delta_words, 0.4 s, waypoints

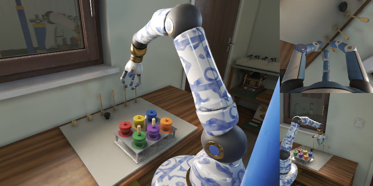R -53 343 844, -22 96 19, -72 -29 62, 24, tips 0 -20 146, 17 10 147, -17 10 146. Base. Camera 522, 0 42 91, 100 0 0

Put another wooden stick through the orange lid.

R left 32 down 9 away 78 tipaway 1 cw 8 tipleft 1t500500500i500500500m500500500
